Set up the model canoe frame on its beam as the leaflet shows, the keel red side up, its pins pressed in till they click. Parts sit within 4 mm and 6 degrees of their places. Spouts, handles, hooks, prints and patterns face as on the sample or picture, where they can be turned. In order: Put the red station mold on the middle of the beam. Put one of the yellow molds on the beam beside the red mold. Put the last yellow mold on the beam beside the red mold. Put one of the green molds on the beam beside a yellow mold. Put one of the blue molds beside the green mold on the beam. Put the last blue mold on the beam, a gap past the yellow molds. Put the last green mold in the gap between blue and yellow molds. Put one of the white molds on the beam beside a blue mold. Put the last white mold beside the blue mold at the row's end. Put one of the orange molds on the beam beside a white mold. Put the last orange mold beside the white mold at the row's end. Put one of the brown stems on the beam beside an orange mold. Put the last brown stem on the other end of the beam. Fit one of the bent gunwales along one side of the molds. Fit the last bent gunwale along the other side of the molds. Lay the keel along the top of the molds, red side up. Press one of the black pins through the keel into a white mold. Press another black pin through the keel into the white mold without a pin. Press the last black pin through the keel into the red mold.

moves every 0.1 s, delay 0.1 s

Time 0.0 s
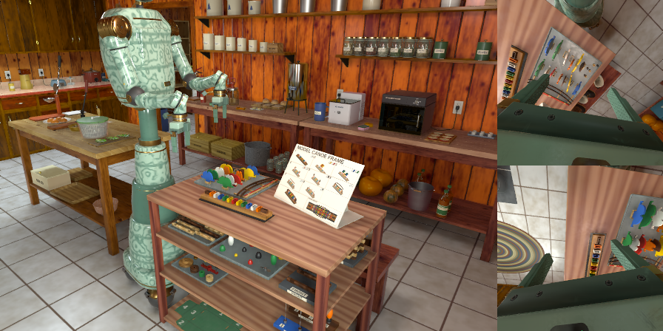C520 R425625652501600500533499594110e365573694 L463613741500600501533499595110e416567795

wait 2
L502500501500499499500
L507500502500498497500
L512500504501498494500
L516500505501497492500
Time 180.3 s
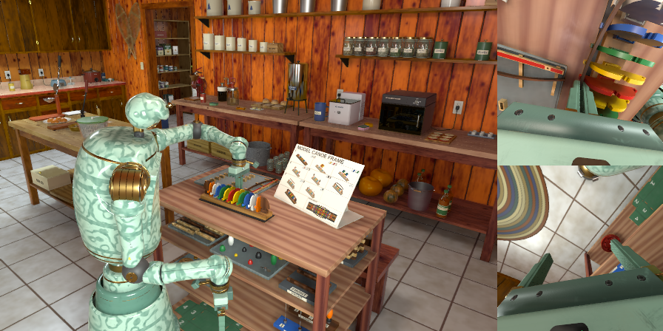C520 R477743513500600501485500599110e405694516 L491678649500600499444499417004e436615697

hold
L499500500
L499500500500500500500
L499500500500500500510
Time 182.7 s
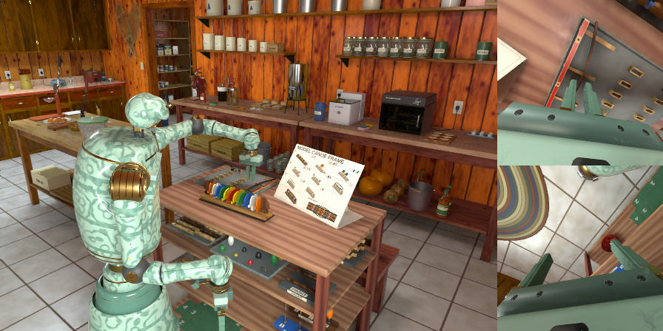C520 R477742513500600501485500599110e405694516 L505677685500600500411500546015e435610697

L506513516500511500500
L504511510500504499500
L502508504
L500505501
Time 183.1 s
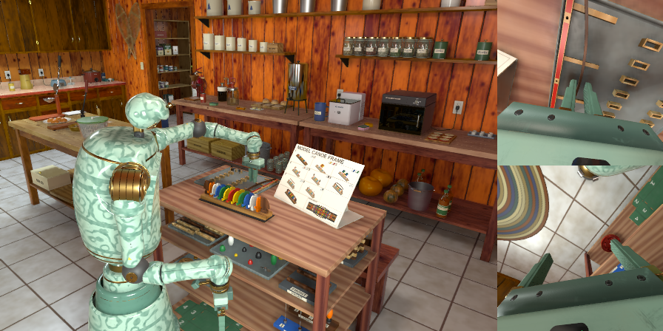C520 R477742513500600501485500599110e405694516 L508682691500600500420501559015e437613696

L500503500501500500500
hold
hold
hold
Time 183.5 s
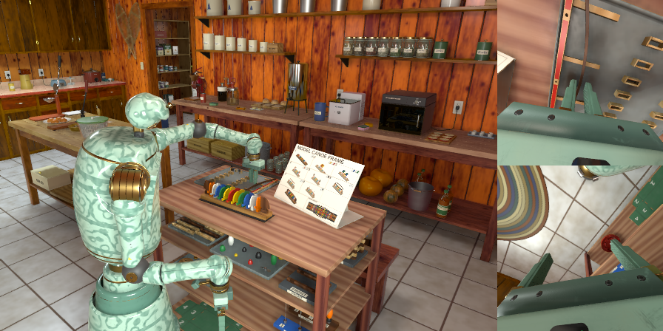C520 R477742513500600501485500599110e405694516 L508684691501600500420500560015e437614696

hold
L499506500
L498511500
L499512500
L499509500
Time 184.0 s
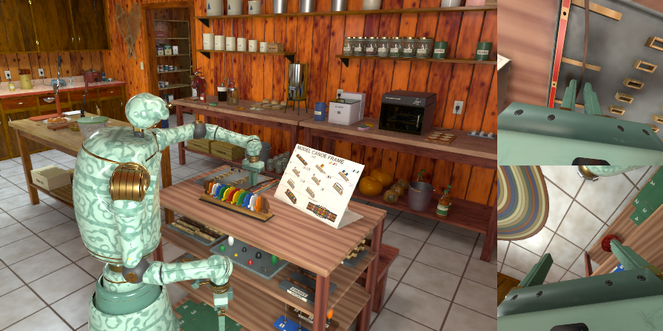C520 R477742513500600501485500599110e405694516 L508688691500600500420500560015e437615696

L499505499
L500502499
hold
L500500500
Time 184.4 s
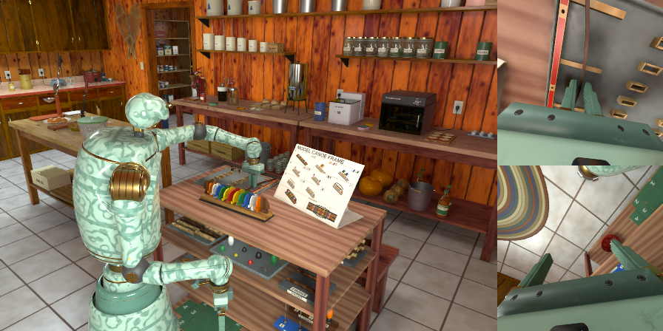C520 R477742513500600501485500599110e405694516 L508689691500600500420500559015e438616695

L499500500500500500485
hold
L500499500
hold
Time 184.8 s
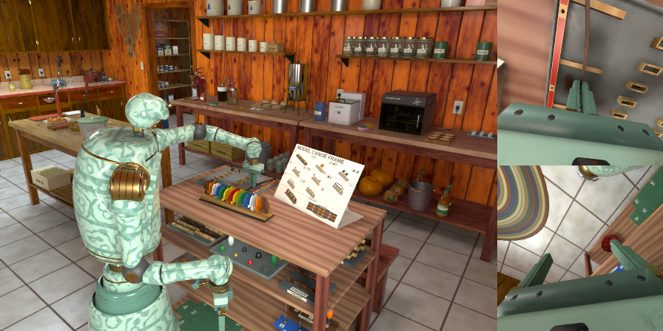C520 R477742513500600501485500599110e405694516 L508689691500600500420500559004e438616695

hold
hold
L499489500
L499477500
L499463500
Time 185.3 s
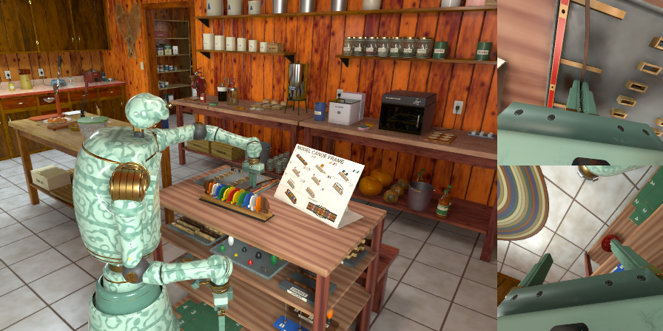C520 R477743513500600501485500599110e405694516 L508686691501600500420500560004e437614696

L499454499
L497455494500499500500
L494462486500496500500
L490470476500487500500
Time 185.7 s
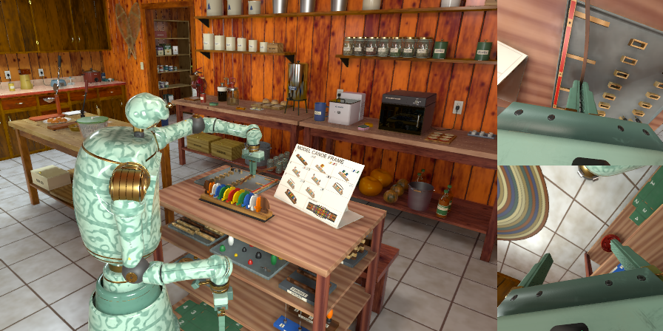C520 R477742513500600501485500599110e405693516 L507670690501600500419501559004e435607697

L486477467500478501500
L485484463499474501500
L485489463499472500500
L485493464499471500500
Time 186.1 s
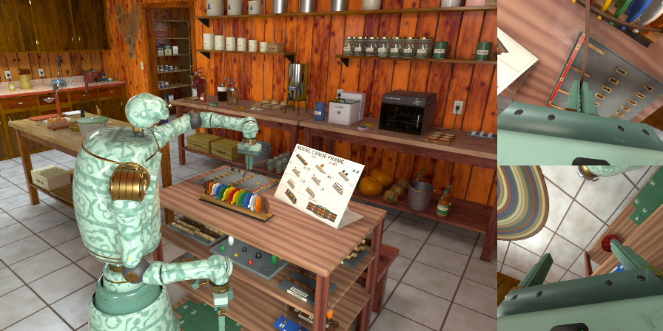C520 R477742513500600501485500599110e405694516 L502660677500600501406500534004e433602698

L484495463499471500500
L485497463500471500500
L485498463500471500500
L484499463499471500500
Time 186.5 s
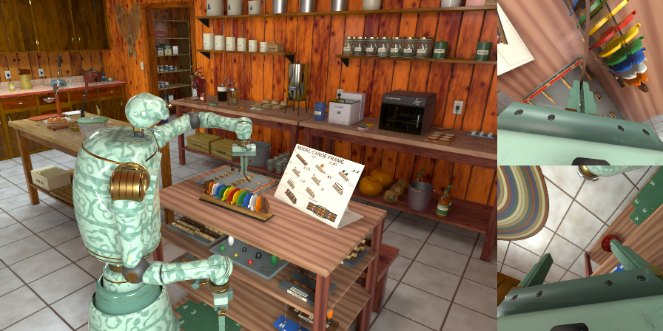C520 R477742513500600501485500599110e405694516 L495657659501600501401501486004e434602697

L485500463499471500500
L485501463499471500500
L485504463500471500500
L485507463500471500500
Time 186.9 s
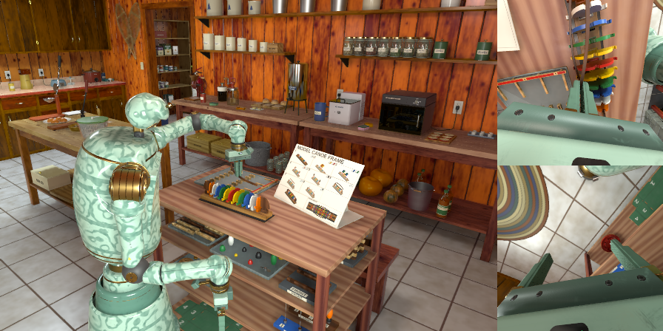C520 R477742513500600501485500599110e405694516 L488658643501600500416501445004e439604694

L485511464499472500500
L486517467499478500500
L489522472499486500500
L493521482500493500500
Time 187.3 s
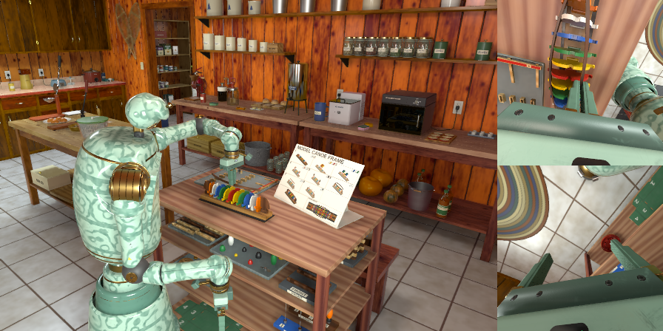C520 R477742513500600501485500599110e405694516 L482664628501600500441501419004e445610688

L497516493
L499511499
L499507500
L499503500
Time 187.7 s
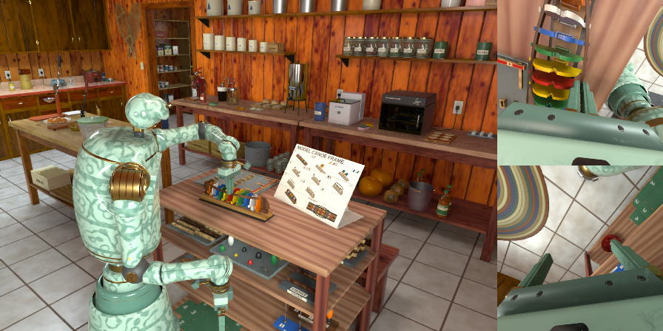C520 R477742513500600501485500599110e405694516 L481671624501600500444501417004e446614687

L500501500
hold
hold
hold
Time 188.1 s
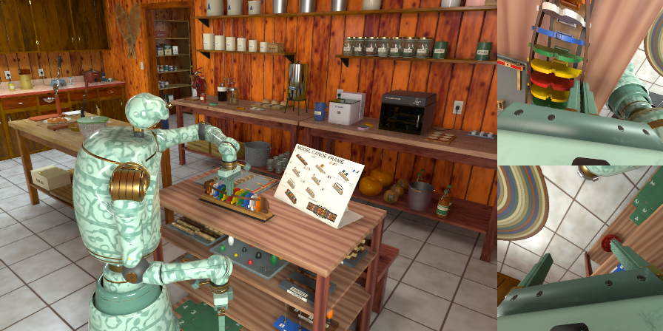C520 R477742513500600501485500599110e405694516 L481671624501600500444501417004e446614687

L499500500
L500502501499500500500
L500504501499500501500
L500505500
L500505499
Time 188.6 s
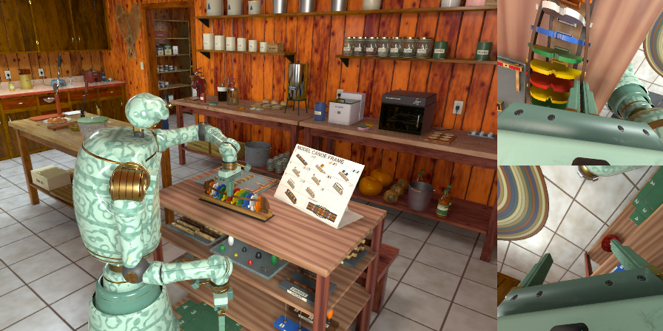C520 R477742513500600501485500599110e405694516 L481673625500600499444499417004e446615688

L499504500
L499504500
L500504500
L500504500
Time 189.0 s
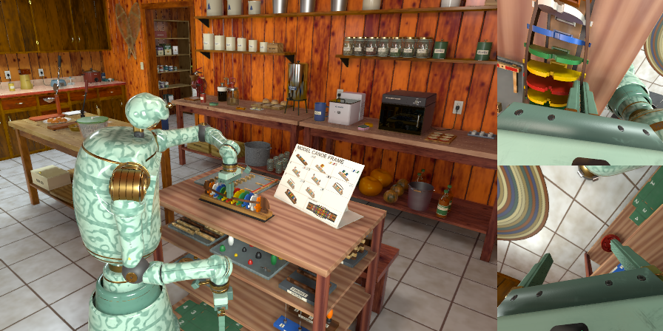C520 R477742513500600501485500599110e405694516 L481675625500600499444499417004e446616687

L499505500
L499505500
L500504500
L500504500
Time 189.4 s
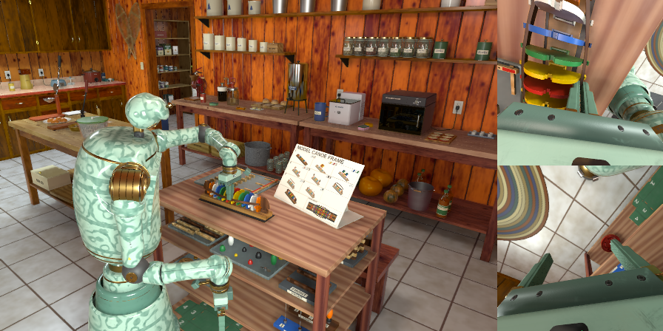C520 R477742513500600501485500599110e405694516 L482677625500600499444499417004e446617687

L499504500
L499503500
hold
hold
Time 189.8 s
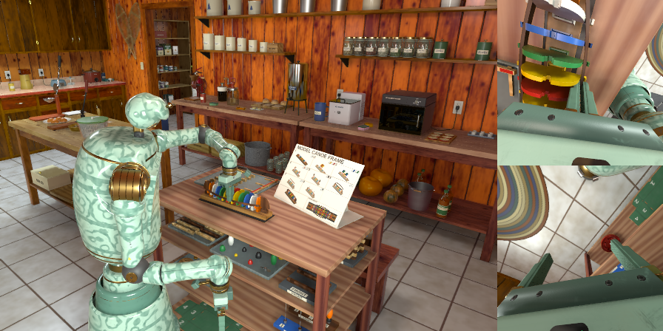C520 R477742513500600501485500599110e405694516 L481678625500600500444500417004e446618687

L499501499500500500510
L499499499500500500507
L500490500
L501478502499500500509
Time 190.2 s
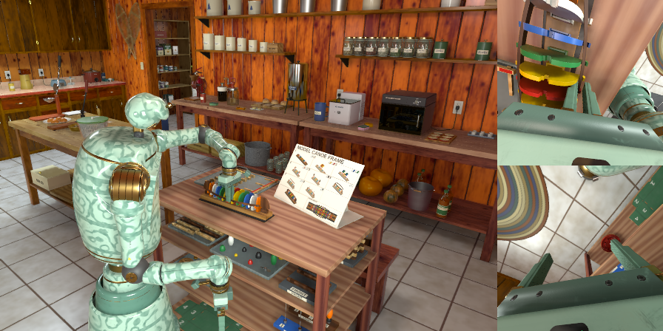C520 R477743513500600501485500599110e405694516 L481677624500600500444500417011e446617687

L503470506
L507468512500497500500
L514476523501488500500
L520486533500480500500
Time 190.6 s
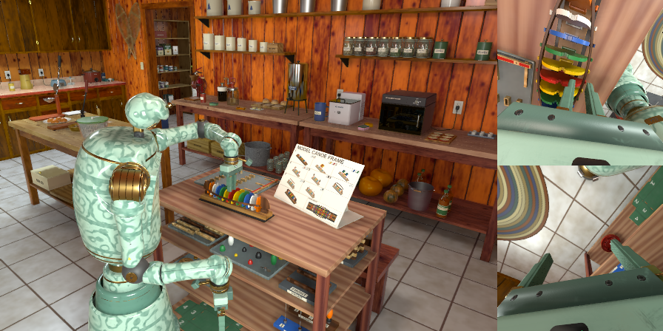C520 R477742513500600501485499599110e405694516 L485665630500600499451499413020e444610690

L522495537500474500500
L522502537500471500500
L521508535501470500500
L521512534501470499500
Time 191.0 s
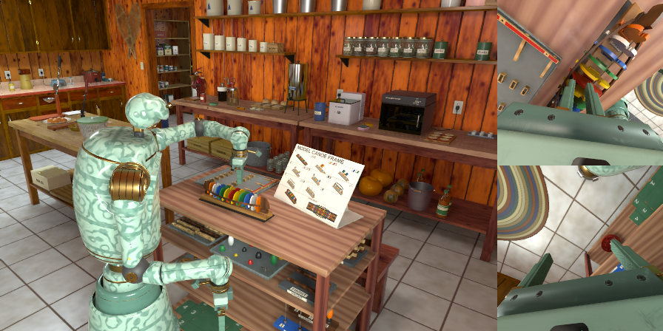C520 R477742513500600501485499599110e405694516 L494665646500600499491499400020e440612694

L520514533501471499500
L520515533501471500500
L520514533501470500500
L521514534501470499500
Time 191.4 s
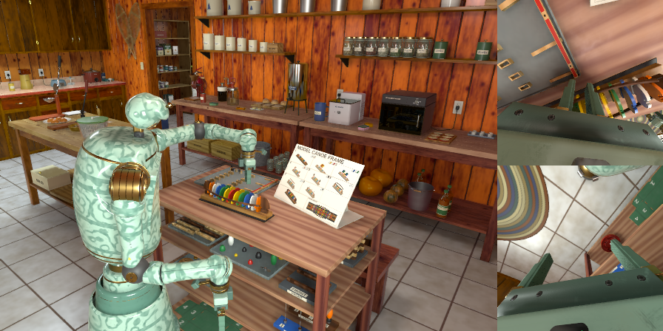C520 R477742513500600501485500599110e405694516 L502671659500600500530500405020e439615694

L521513534501471499500
L520513533501471500500
L520513532501475500500
L519514531501481499500
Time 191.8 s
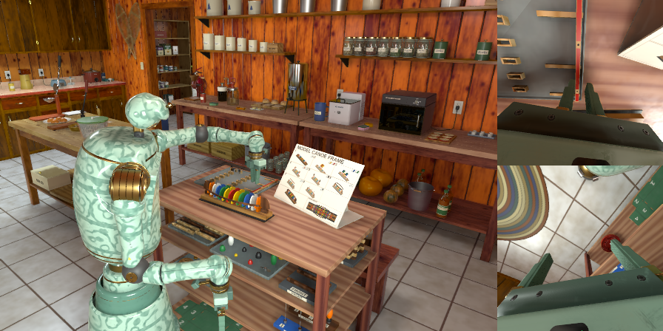C520 R477742513500600501485500599110e405694516 L512678676499600500571501430020e442619691

L515513523500489499500
L509512514
L504508506501499499500
L501505501
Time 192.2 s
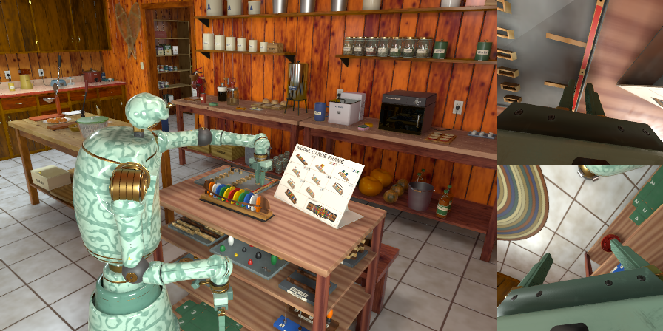C520 R477742513500600501485500599110e405694516 L517683683500600500578500438020e445622688

L500503499
L500502499
hold
hold
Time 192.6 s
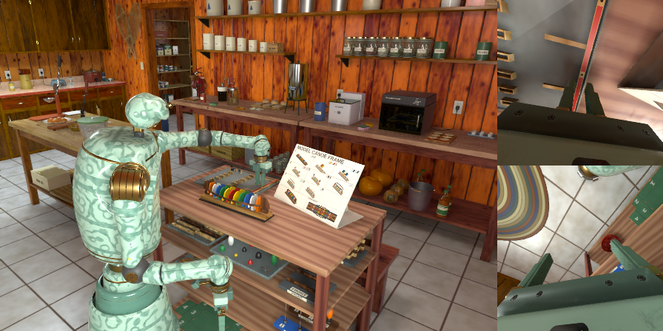C520 R477742513500600501485500599110e405694516 L517684683500600501578500438020e445623688

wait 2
L500506501499501500500
L500512501
L500513500
L500509500
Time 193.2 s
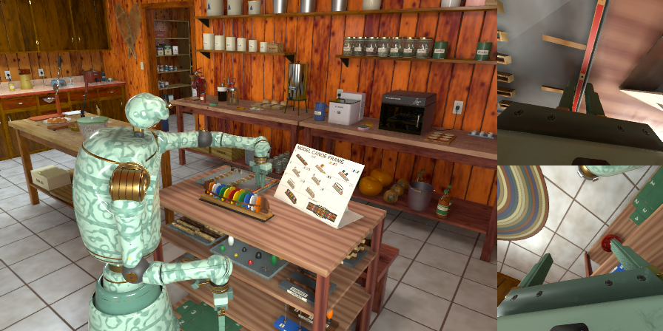C520 R477742513500600501485500599110e405694516 L517687683500600500578500437020e445625688

L500505500
L500503500
hold
hold
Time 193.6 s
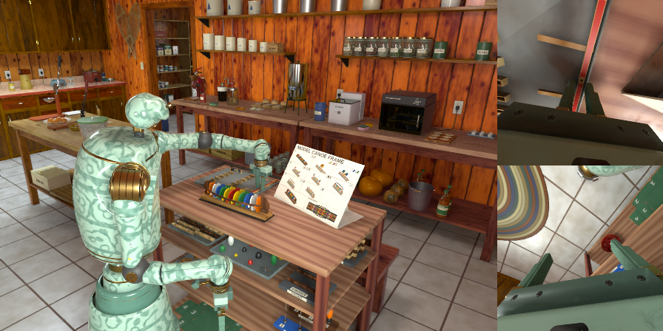C520 R477742513500600501485500599110e405694516 L517690683500600500578500437020e445626687

L499499500500500500480
hold
hold
hold
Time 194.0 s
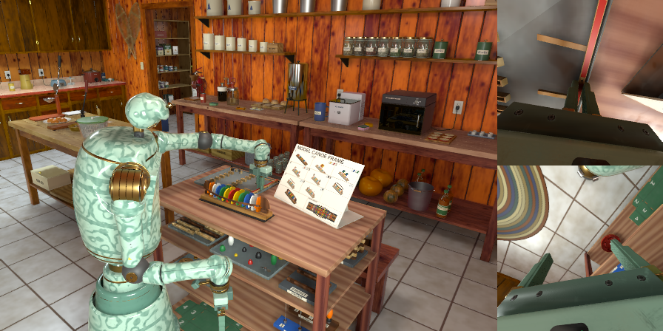C520 R477742513500600501485500599110e405694516 L517690683500600500578500437009e445626687

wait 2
L499488500
L499475500
L499464499
L496459495500501500500
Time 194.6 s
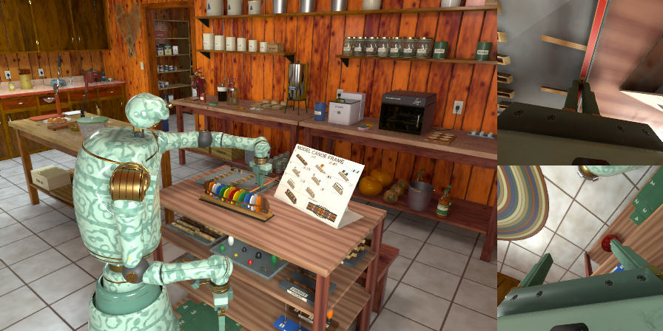C520 R477742513500600501485500599110e405694516 L517685684500600500578500437009e445623688

L489462487500509500500
L483470479500518501500
L480479475500525501500
L480486474499529501500
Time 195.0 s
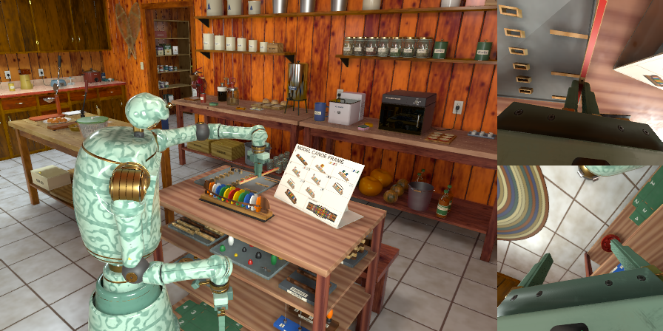C520 R477742513500600501485500599110e405694516 L512668677501600500565500424009e441614693

L479490474499530501500
L479491473500531500500
L479493473500531500500
L479495473499530501500
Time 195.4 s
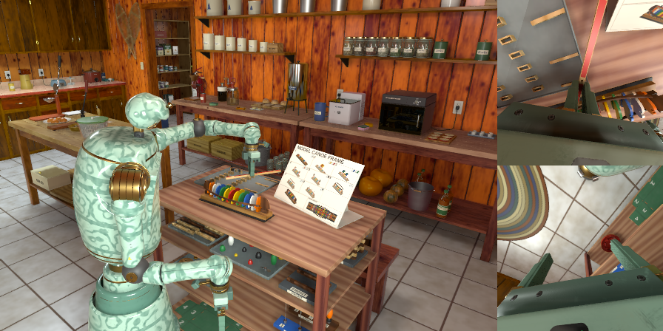C520 R477742513500600501485500599110e405694516 L504664667501600500530500405009e438611695

L479497473499530501500
L479498474500530500500
L478497473500530500500
L479498472500530501500
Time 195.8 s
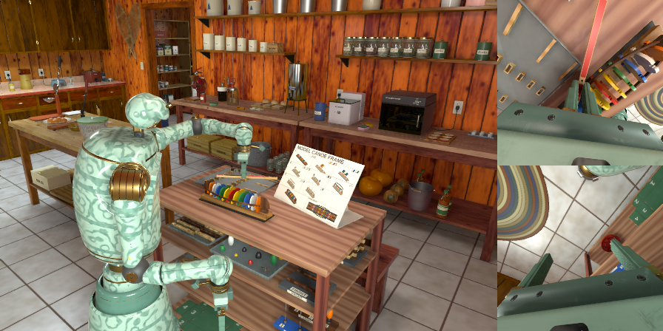C520 R477742513500600501485500599110e405694516 L494662654501600500479500402009e436609697

L479500472500528501500
L479502473500524500500
L482505478499515500500
L488508485499506501500
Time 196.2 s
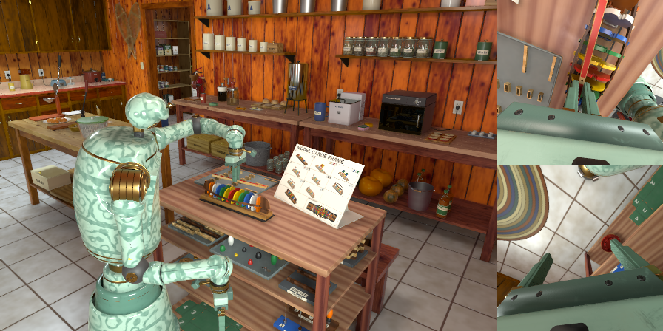C520 R477743513500600501485500599110e405694516 L486663643500600501446501416009e437608696

L494508493
L498506498500500500500
L499503500
L500502500
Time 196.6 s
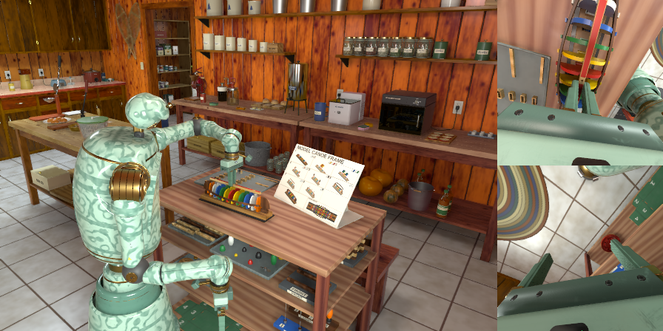C520 R477742513500600501485500599110e405694516 L483666639500600500441500419009e438610695

hold
hold
hold
L500500500
L500502500
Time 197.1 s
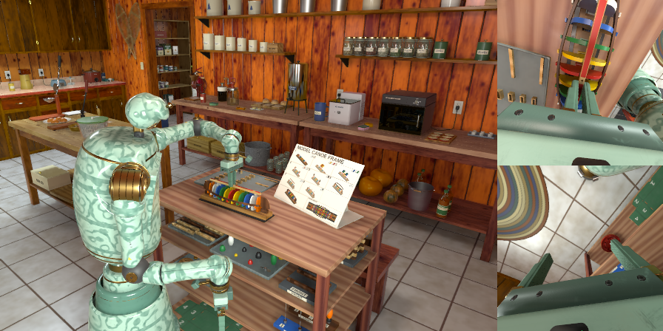C520 R477742513500600501485500599110e405694516 L483667639500600500441500419009e438610695

L501504500
L500505500
L500505500
L500504500
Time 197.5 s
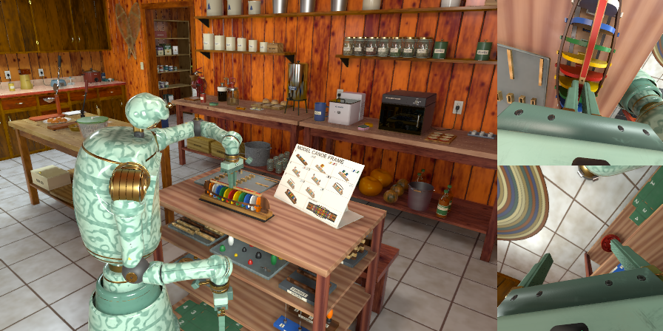C520 R477742513500600501485500599110e405694516 L483669639500600500441500419009e438612695

L500504499
L499504499
L499503500
hold
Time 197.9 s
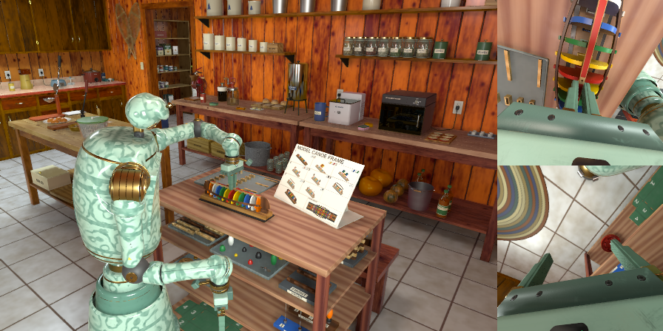C520 R477742513500600501485500599110e405694516 L483670639500600500441500419009e438612695

hold
hold
L500501500500500500510
hold
hold
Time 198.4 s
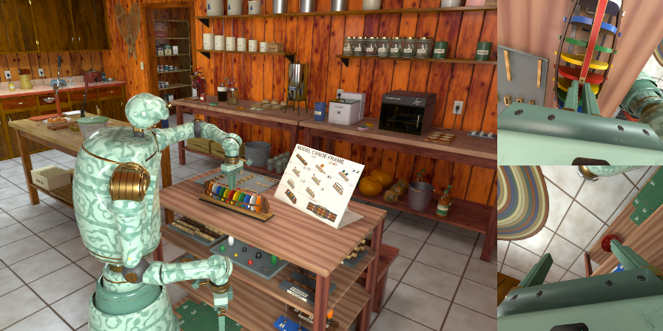C520 R477743513500600501485500599110e405694516 L483671639500600500441500419019e438613695

hold
L499497500
L499490502
L500484508500499500503
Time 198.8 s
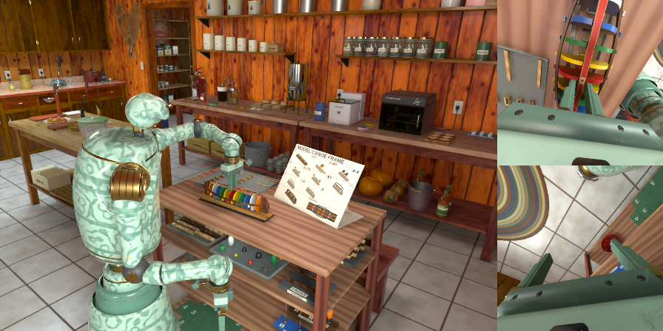C520 R477743513500600501485500599110e405694516 L483669639500600500441500419019e438612695

L501486521500497499500
L502492534500492499500
L502498543499483499500
L502502546499475498500
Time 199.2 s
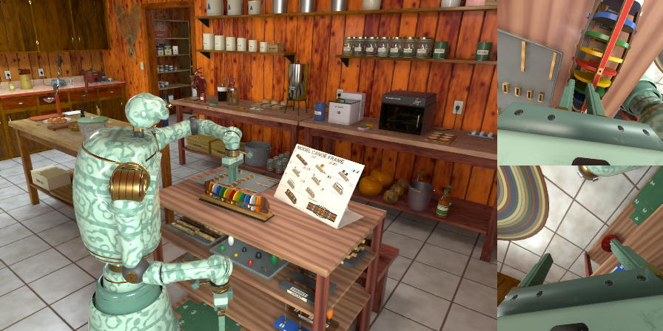C520 R477742513500600501485499599110e405694516 L484665653501600499453500412022e430610701

L502504544500472498500
L502505542500472498500
L503505542500471498500
L503505542500471497500
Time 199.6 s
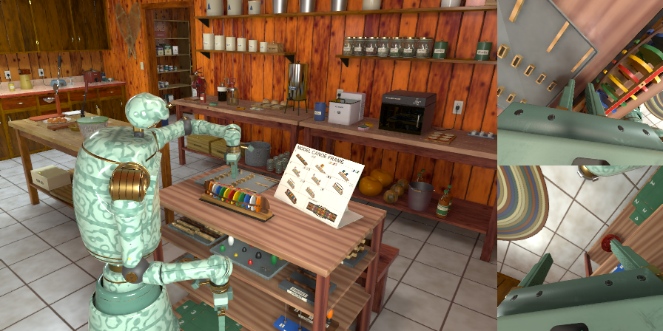C520 R477742513500600501485499599110e405694516 L485668672505600500494500400022e419613706

L503505542501472497500
L502505542501472498500
L502505543501471497500
L502505543501471497500
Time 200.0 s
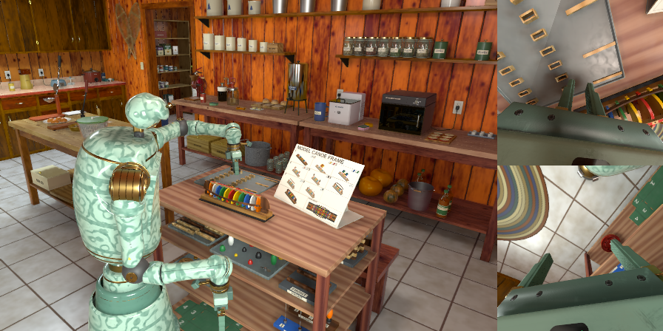C520 R477742513500600501485499599110e405694516 L486670690508600503537500407022e413615709

L502505543502472498500
L502505542502472498500
L502506542502471498500
L502505543503471498500
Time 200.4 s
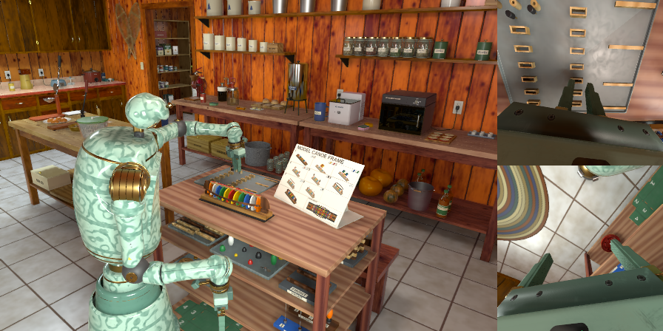C520 R477742513500600501485500599110e405694516 L487672707509599508569499428022e411616710

L502505543503472499500e505499498
L502504543503472499500
L501503544503472499500
L501505544503474499500
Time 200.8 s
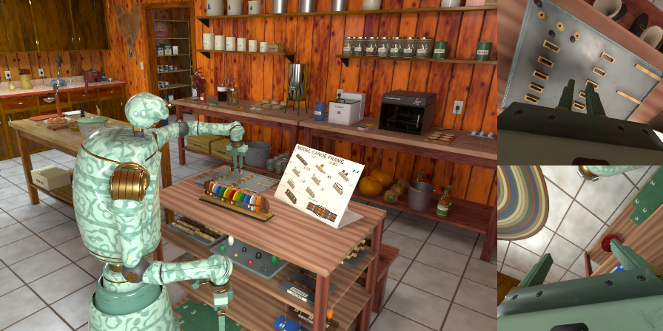C520 R477742513500600500485500599110e405693516 L488675729505599515595500469022e414617709

L502507542502481499500
L502508536502488499500
L501508524
L501508513501499500500
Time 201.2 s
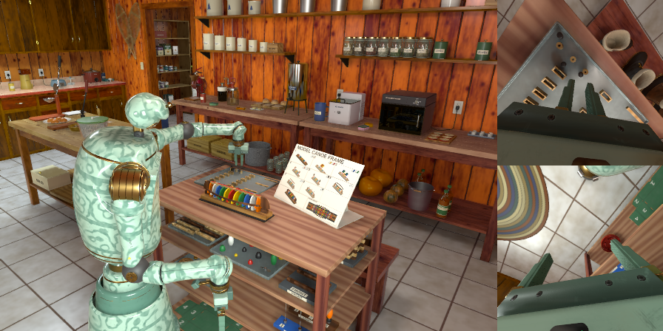C520 R477742513500600501485500599110e405693516 L488678743502598517599500489022e420618706

L501507505
L501505501
L500503500
hold
